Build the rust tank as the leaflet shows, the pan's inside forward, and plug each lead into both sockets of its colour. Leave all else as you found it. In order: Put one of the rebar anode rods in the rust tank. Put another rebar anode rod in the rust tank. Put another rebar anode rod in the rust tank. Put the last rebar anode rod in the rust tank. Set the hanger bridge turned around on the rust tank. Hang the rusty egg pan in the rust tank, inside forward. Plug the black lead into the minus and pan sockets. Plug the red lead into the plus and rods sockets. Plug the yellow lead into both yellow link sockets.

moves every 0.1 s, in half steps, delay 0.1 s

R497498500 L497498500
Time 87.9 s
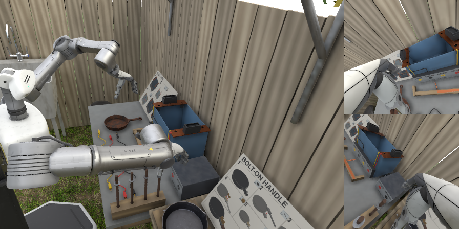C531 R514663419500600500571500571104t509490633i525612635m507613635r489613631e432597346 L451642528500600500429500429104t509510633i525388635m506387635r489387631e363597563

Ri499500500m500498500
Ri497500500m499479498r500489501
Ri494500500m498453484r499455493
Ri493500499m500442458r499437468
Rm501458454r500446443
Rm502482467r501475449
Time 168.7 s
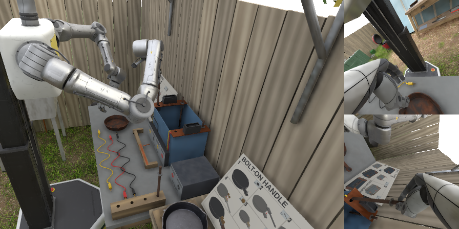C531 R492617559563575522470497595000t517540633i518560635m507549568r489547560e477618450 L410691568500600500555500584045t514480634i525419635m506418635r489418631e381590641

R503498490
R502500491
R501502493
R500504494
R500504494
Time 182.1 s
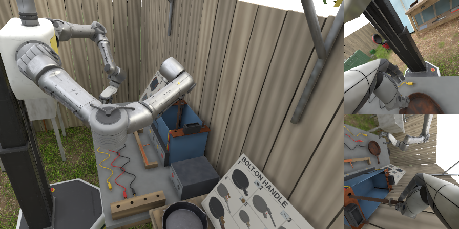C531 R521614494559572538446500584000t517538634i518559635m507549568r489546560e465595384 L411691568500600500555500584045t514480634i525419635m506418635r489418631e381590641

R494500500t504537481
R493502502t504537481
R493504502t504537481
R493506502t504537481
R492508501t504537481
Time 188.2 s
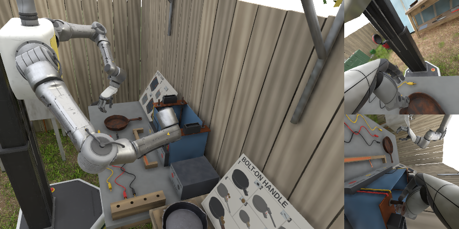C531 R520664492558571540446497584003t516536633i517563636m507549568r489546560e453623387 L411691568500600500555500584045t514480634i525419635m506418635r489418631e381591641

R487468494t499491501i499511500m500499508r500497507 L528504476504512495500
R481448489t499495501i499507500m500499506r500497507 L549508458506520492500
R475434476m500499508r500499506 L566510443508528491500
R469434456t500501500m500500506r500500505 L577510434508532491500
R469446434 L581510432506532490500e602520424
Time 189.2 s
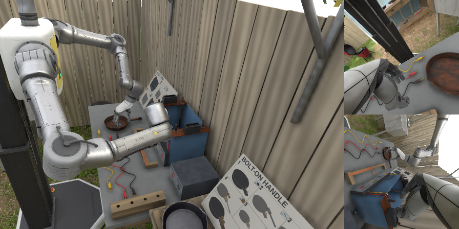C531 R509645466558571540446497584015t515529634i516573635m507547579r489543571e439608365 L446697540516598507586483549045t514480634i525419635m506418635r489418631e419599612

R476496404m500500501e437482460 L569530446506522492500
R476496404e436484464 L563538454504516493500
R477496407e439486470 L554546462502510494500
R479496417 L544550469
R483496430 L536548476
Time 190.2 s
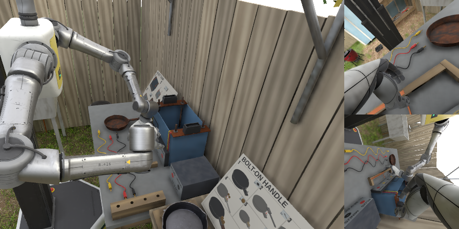C531 R501644431558571540446497584015t515529634i516572635m507547580r489543571e413600351 L470714523522597508591476534045t514480634i525419635m506418635r489418631e432613577

hold
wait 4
R496498502
hold
hold
L499508502
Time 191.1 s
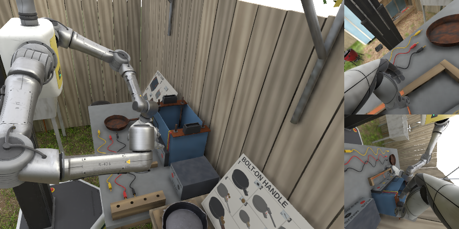C531 R501644431558571540446497584015t515529634i516572635m507547580r489543571e413600351 L470714523522597508591476534045t514480634i525419635m506418635r489418631e432613577

L499518502
L499524502
L500524500
L499524502
L499520502
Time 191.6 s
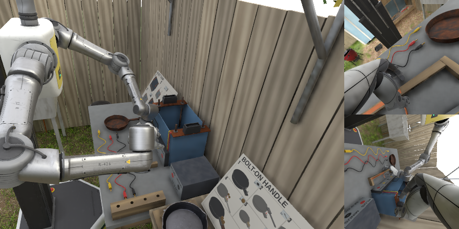C531 R501644431558571540446497584015t515529634i516572635m507547580r489543571e413600351 L470720523522597508591476534045t514480634i525419635m506418635r489418631e431617574

L499510502
hold
hold
Lt501494500i500508500m500508500r500507500
Lt502484501i502508501m501508502r499507502
Lt505472495i501513498m500513497r499509501
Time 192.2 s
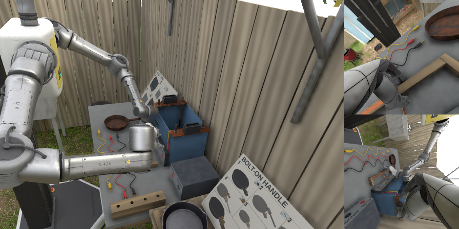C531 R501644431558571540446497584015t515529634i516572635m507547580r489543571e413600351 L470722523522597508591476534038t514477634i525423635m506422635r489421631e430619573

Lt505471493i499514497m500514496r500510500
Lt506468488i498514496m499514495r500512498
Lt507467485i498515495m499514494r500512498
L497498500i498515495m499515493r500512497
Lr501513496
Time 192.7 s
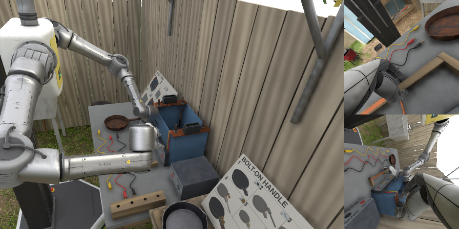C531 R501644431558571540446497584015t515529634i516572635m507547580r489543571e413600351 L470722523522597508591476534017t516463634i527429635m506430635r488431633e430619573

hold
Lt507466484
hold
hold
L494490500
L491480498
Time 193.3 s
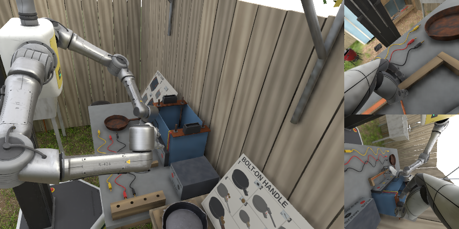C531 R501644431558571540446497584015t515529634i516572635m507547580r489543571e413600351 L470722523522597508591476534017t516463634i527429635m506430634r488431633e430619573

L481460494e509472521
L469442490e513458532
L455426485
L444418479
R496496502 L438416477500496500500
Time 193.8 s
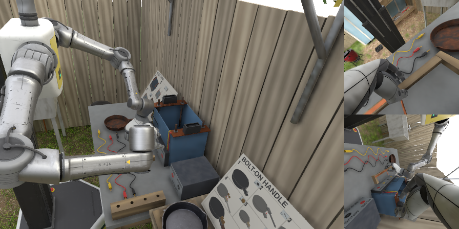C531 R501644431558571540446497584015t515529634i516572635m507547580r489543571e413601351 L463709520523597509591475534017t516463634i527429635m506430634r488432633e432611581

L437424475499490502500
L446434478499482502500
L456446481499474502500
L468458486500466503500e497482519
L475470489499464502500e494488519
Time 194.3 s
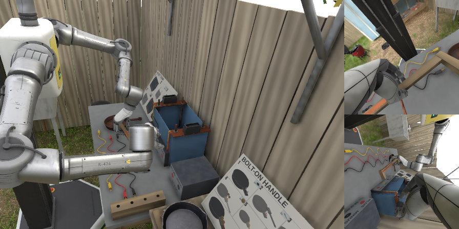C531 R501644431558571540446497584015t515529634i516572635m507547580r489543571e413601351 L449691514522597512584475548017t516463634i527429635m506430634r489432633e432601590

L481476492500462500500e492496519
L484480494500462500500e490498521
L487482494499462502500
L487482494499462502500
L487482494498462499500
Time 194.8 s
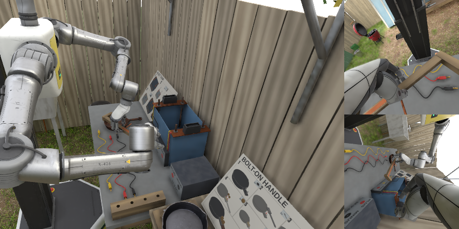C531 R501644431558571540446497584015t515529634i516572635m507547580r489543571e414600351 L445686512515597519563476574017t516463634i527429635m506431634r489432633e430599596

L488482495498464499500
L488482495500464500500
L488482495500462500500
L487482494498462499500
L488482495498462499500
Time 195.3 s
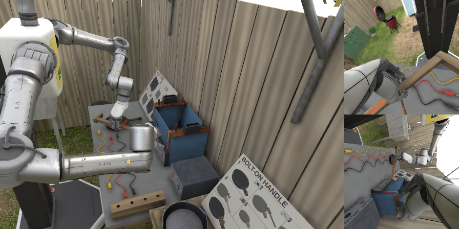C531 R501644431558571540446497584015t515529634i516572635m507547580r489543571e413600351 L442682511508597523534476591017t516463634i527429635m506431634r489432633e426601601

L490480497500462500500
L493480496500464500500
L497480497501464498500
L498480499501462498500
L503476500500462500500
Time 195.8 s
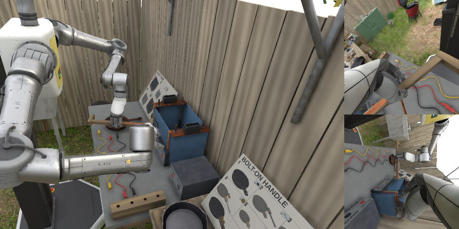C531 R501644431558571540446497584015t515529634i516572635m507547580r489543571e414600351 L441677510500597525501475597017t516463634i527429635m506431634r489432633e422605605

L504476501498462499500
L504476501498462499500
L509474502500464500500
L513474503500464500500
L516472503501462498500
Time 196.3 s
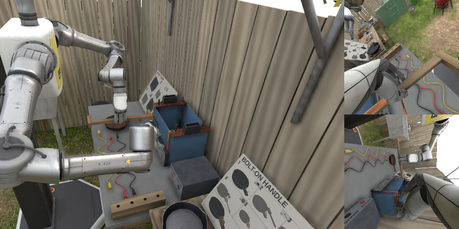C531 R501644431558571540446497584015t515529634i516572635m507547580r489543571e414600351 L443671510491597522467476591017t516463634i527429635m506431634r489432633e419609607

L516472503501462498500
L517470504501464498500
L519472506500462500500
L519470506500462500500
L519470506501462498500
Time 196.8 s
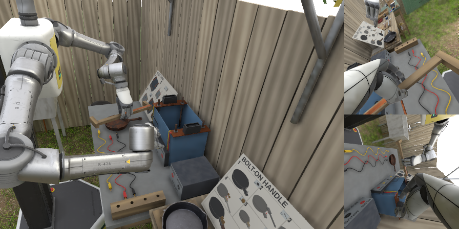C531 R501644431558571540446497584015t515529634i516572635m507547580r489543571e414600351 L448664511484597518438476574017t516463634i527429635m506431634r489432633e418610607

L520470507501464498500
L523472507500464500500
L528472508500462500500
L531472510501462498500
L533472510503464500500
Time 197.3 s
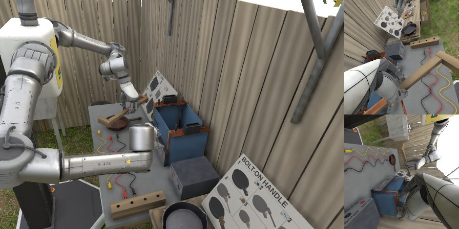C531 R501644431558571540446497584015t515529634i516572635m507547580r489543571e414600351 L455656512479597511416476548017t516463634i527429635m506431634r489432633e420610605

L536472510502464501500
L541474511500464500500
L546474513500464500500e519482484
L552476516502464501500
L560474516503464500500
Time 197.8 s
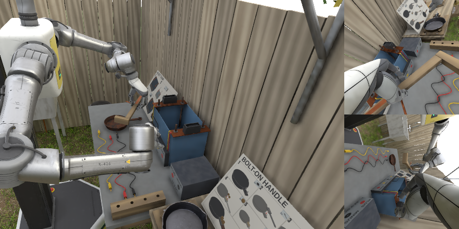C531 R501644431558571540446497584015t515529634i516572635m507547580r489543571e413600351 L467650514475597504405474518017t516463634i527429635m506431634r489432633e423608601

L564476517501464498500
L570476520500462500500
L576478522500464500500
L584480524500466500500
L591484525501470498500
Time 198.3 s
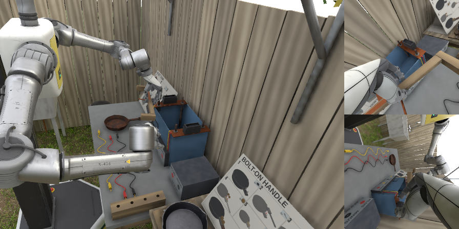C531 R501644431558571540446497584015t515529634i516572635m507547580r489543571e413600351 L486644519473596495405473485017t516463634i527429635m506431634r489432633e429603595

L599488529501476498500e529468459
L603494530501482498500
L603500533501488498500
L602506531
L595514528501498496500
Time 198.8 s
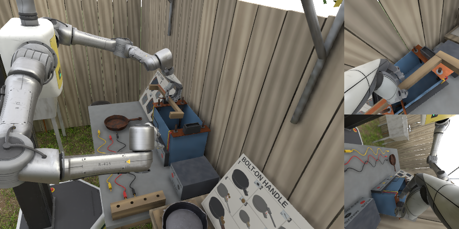C531 R501644431558571540446497584015t515529634i516572635m507547580r489543571e413600351 L513643526473596491410471468017t516463634i527429635m506431634r489432633e436596584

L583522526
L567526520
L550526516
L531522510
L515514507
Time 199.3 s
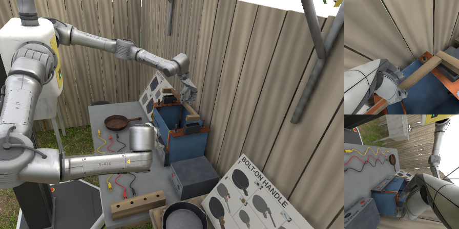C531 R501644431558571540446497584015t515529634i516572635m507547580r489543571e413600351 L533650531473596491410471467017t516463634i527429635m506431634r489432633e441593568

L503506503
hold
L496498502
hold
hold
hold
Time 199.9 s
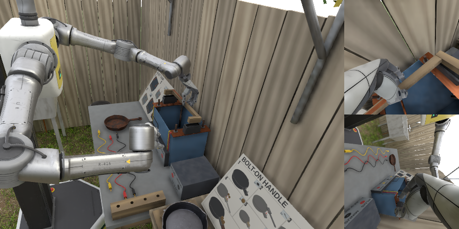C531 R501644431558571540446497584015t515529634i516572635m507547580r489543571e413600351 L534652531475596491409473468017t516463634i527429635m506431634r489432633e441594565

hold
hold
L493496502
hold
hold
L496496502
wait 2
L494500498500502500500
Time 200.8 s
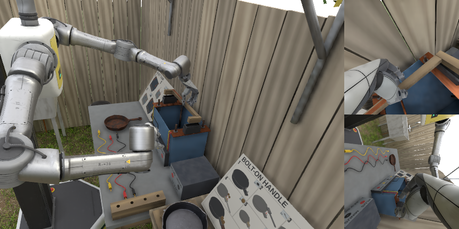C531 R501644431558571540446497584015t515529634i516572635m507547580r489543571e413600351 L534652531475596491409473468017t516463634i527429635m506431634r489432633e441594565

L493504496500504500500
L493506496501506498500
L494506498
L494508498
L496508499500502500500
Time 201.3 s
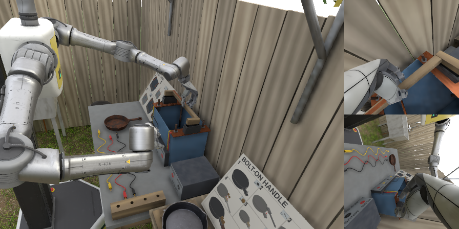C531 R501644431558571540446497584015t515529634i516572635m507547580r489543571e413600351 L534654530475596493408474470017t516463634i527429635m506431634r489432633e441595565

L497506500
L496506502
hold
L495506503
L498506506
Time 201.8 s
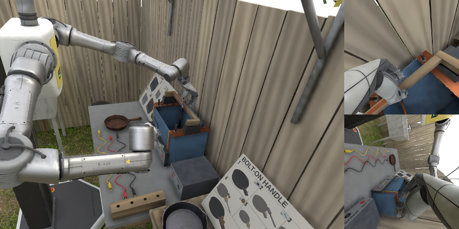C531 R501644431558571540446497584015t515529634i516572635m507547580r489543571e413600351 L534655530475597493408474471017t516463634i527430635m506431634r489433632e441596565

hold
L496498502500500500500
hold
hold
hold
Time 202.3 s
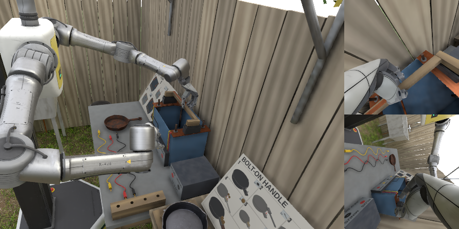C531 R501644431558571540446497584015t515529634i516572635m507547580r489543571e413600351 L534655531475597493408474471017t516463634i527430634m506431634r489433632e441596565

hold
hold
L497494500
L497490500
L493488499
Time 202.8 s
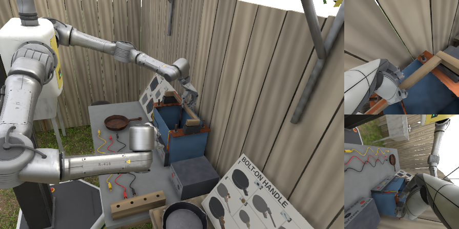C531 R501644431558571540446497584015t515529634i516572635m507547580r489543571e413600351 L534655530475597493408474471017t516463634i527430634m506431634r489433632e441596565

L490490499498500499500
L492492501
hold
hold
hold
hold
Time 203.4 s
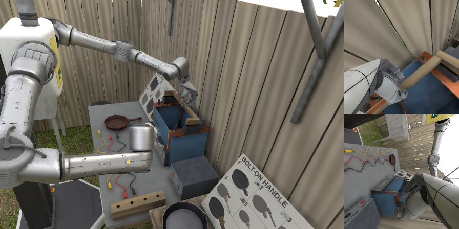C531 R501644431558571540446497584015t515529634i516572635m507547580r489543571e413600351 L533653530475597492408474471017t516463634i527430634m506431634r489433632e440596567

L496498502
L497500503501502498500
L497502503
L496506502
L494508500
L496506502
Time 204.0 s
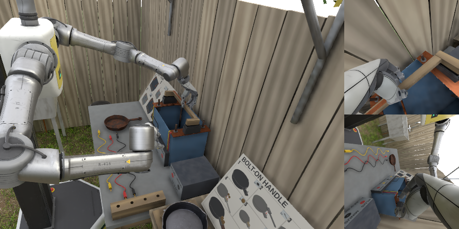C531 R501644431558571540446497584015t515529634i516572635m507547580r489543571e413600351 L534655530476597493407475472017t516463634i527430634m506431634r489433632e440596566

L496506502
L496506505
L498506506
L499506507
L497496500
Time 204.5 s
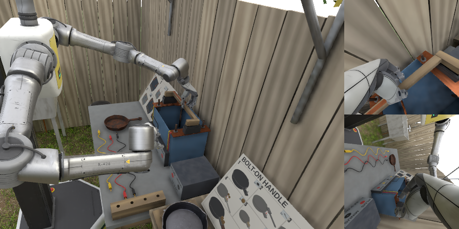C531 R501644431558571540446497584015t515529634i516572635m507547580r489543571e413600351 L534655531476597493407475472016t516463634i527430634m506431634r489433632e440597566

hold
hold
hold
hold
hold
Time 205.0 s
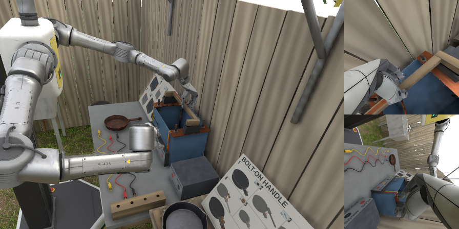C531 R501644431558571540446497584015t515529634i516572635m507547580r489543571e413600351 L534655530476597493407475472017t516463634i527430634m506431634r489433632e440597566

L494492500
L492486501
hold
L494492500
hold
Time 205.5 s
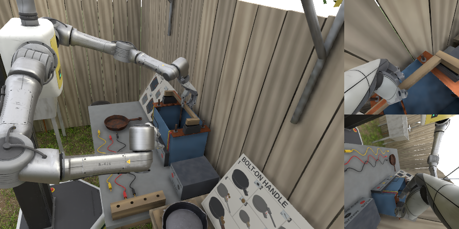C531 R501644431558571540446497584015t515529634i516572635m507547580r489543571e413600351 L533654531476597493407475472017t516463634i527430634m506431634r489433632e440596567

hold
hold
hold
L496498502498502499500
L496500502
L496504502
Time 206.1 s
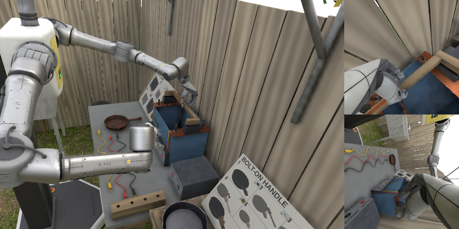C531 R501644431558571540446497584015t515529634i516572635m507547580r489543571e413600351 L533654530476597493407475473017t516463634i527430634m506431634r489433632e440596567

L496506499
L496506499
L496506502
hold
L496506505
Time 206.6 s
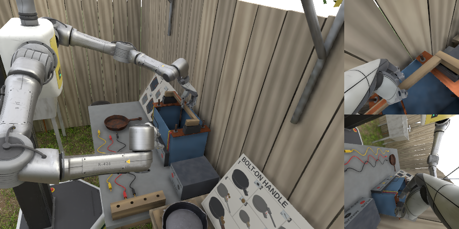C531 R501644431558571540446497584015t515529634i516572635m507547580r489543571e413600351 L534655530477597493407475473017t516463634i527430634m506432633r489433632e440597566

L497498503
hold
hold
L494498500
hold
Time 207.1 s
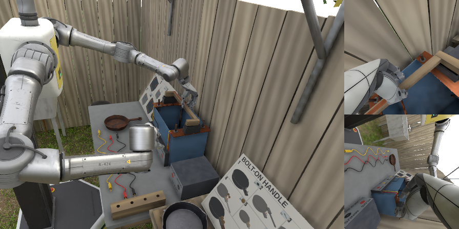C531 R501644431558571540446497584015t515529634i516572635m507547580r489543571e413600351 L534655530476597493407475473017t516463634i527430634m506432633r489433632e440597566

hold
L495494503
L495490503499498502500
hold
L494494500
hold
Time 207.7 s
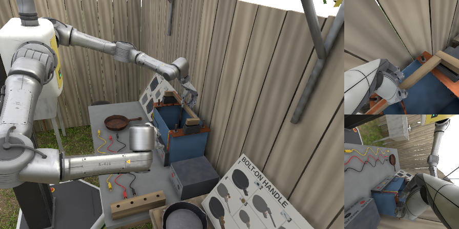C531 R501644431558571540446497584015t515529634i516572635m507547580r489543571e413600351 L534654530476597492407474472017t516463634i527430634m506431634r489433632e440597567

hold
hold
L495498503503500500500
hold
hold
hold
